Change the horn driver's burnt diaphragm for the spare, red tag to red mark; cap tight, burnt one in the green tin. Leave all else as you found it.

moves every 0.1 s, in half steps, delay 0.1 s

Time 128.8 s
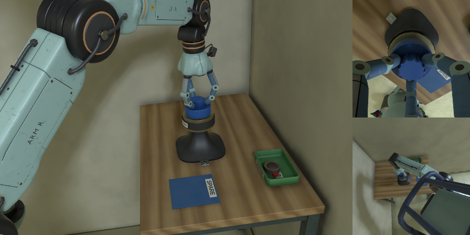C530 R507600454500600500543500410039t500472646i524514647m476514646e457526384

R500500500499386496500t500499500
R500500500499382496500i502501500
R500500500499384498500t500499500m499501500
R500500500499382498500
R500500500499382498500i501501500
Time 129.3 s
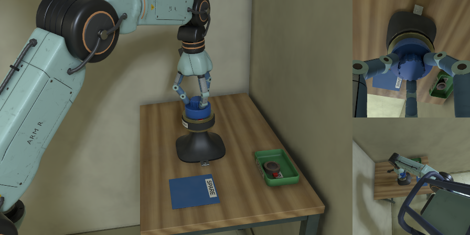C530 R507600454501600501600500494045t500470646i527515647m474515646e457525384

R500500500499382498500m499500501
R500500500499382498500
R500500500499384498500
R500500500499382498500
R500500500499380498500
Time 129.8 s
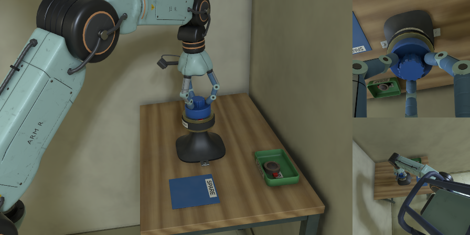C530 R507600454500600500551499586046t500469646i527516647m473516647e457525384

R500500500499382498500
R500500500499382498500
R500500500499382498500
R500500500499384498500
R500500500501380496500
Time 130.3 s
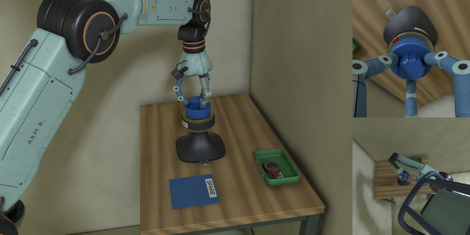C530 R507600454500600500447500585046t500469646i527516647m473516647e457526384

R500500500501380496500
R500500500499382498500
R500500500499388498500
R500500500499404498500
R501500498499428498500
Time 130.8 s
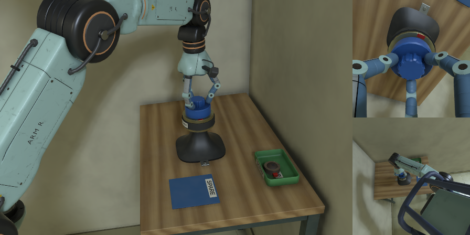C530 R507600454500600501400500494046t500469646i527516647m473516647e457525384

R500500500501460498500
hold
R500500500500498500500
hold
hold
Rt500504501i495497500m505497500
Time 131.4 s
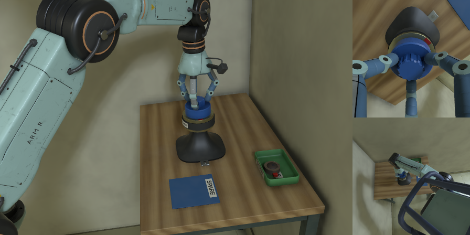C530 R507600454500600500405501468046t500469646i527516647m473516647e457525384

hold
Rt500505500i495497500m505497500
Rt500506500i495497500m505497500
Rt500502499i499499499m502499499
Rt500511496i487492494m514492494
Rt500520490i476486486m525485485
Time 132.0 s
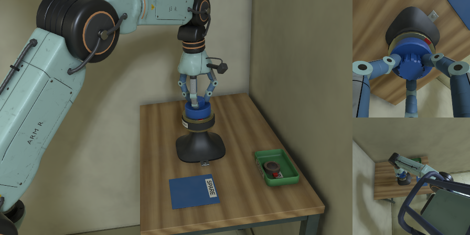C530 R507600454500600500405501468037t500474647i523513647m477513647e457525384

Rt500527486i469482479m532481478
R500498500500504500500i469483480m531482479
R500498500500522500500t500525487
R500498500500546500500
R500498500501574502500
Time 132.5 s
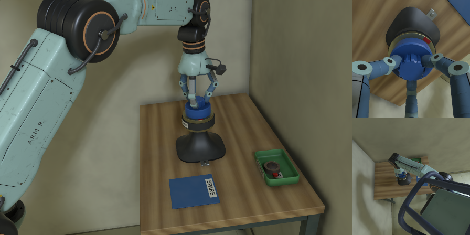C530 R507600454501600500402501479033t500476646i521512646m479513646e457525384

R500498500501596502500
R500498500501606502500
R498498499501608502500
R500498500501608502500
R500498500501608502500
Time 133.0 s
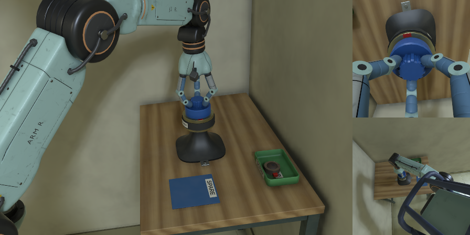C530 R507600454501600500424500564033t500476646i521512646m479513646e457525384

R500498500501608502500
R500498500501606502500
R500498500501606502500
R500498500503606503500
R500498500503606503500
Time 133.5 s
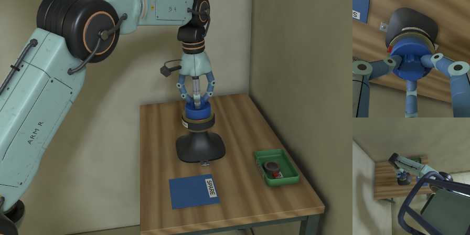C530 R507600454501600500514500599033t500476646i521512646m479513646e457525384

R500498500501608502500
R500498500501608502500
R500498500503606503500
R500498500503608503500
R500498500501608502500
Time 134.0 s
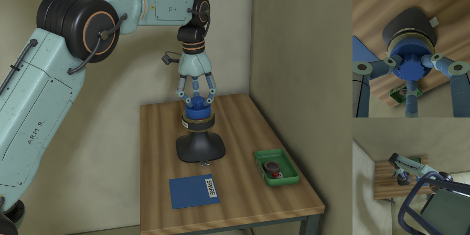C530 R507600454501600500591499542033t500476646i521513646m479513646e457525384

R500498500501608502500
R500498500501606502500
R500498500501590502500t500524489m530480480
R500498500502572501500
R500498500502572501500
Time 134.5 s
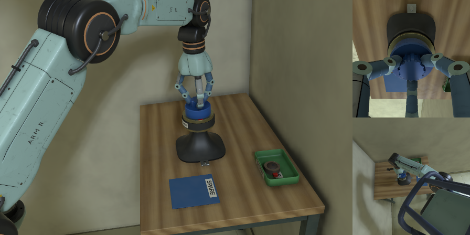C530 R507600454500600500589500454033t500476646i522512646m480514646e458526385

R500498500502578501500t500524488i467485479m528479480
R502498501502578501500
R502498501502572501500
R502498501502564501500i463490480m523476482
R505498504502552501500i460494479m519472483
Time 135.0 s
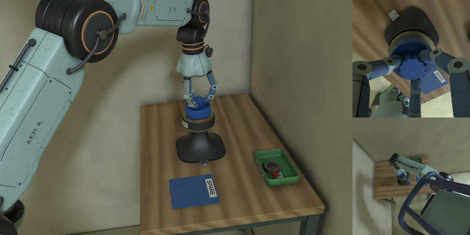C530 R507601454500600501543500410034t500475646i527505646m486519645e457525384

R502498501499532502500i460497479m518469482
Ri462500480m518466481
Rt501524488i461502480m517464480
Rt501524488i461503480m517463480
Rt501525488i460504480m516461480
Rt501525488i460505480
